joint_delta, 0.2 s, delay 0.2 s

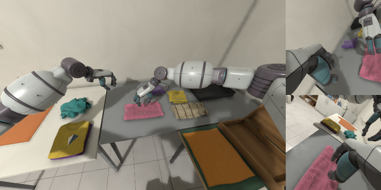R joints 111 48 -99 99 115 -51 -54, 683 -102 899, 0 2 -100, -4 100 2, 35, tips 21 30 153, 30 86 154, 6 86 154. L joints 86 46 -55 103 69 -59 4, 789 116 1007, 13 -12 -98, -69 70 -18, 25, tips 21 -36 153, 30 -81 155, 6 -81 154. Torso joints 451. Base. Head -10 42. Camera 212 -14 1415, 73 -13 -67, -17 -98 0

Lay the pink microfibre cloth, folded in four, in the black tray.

R487492487489500526490532t500483500i500517500m500517500 L499500500500500500500499t500501500i500500500m500500500 B500500500 E500500
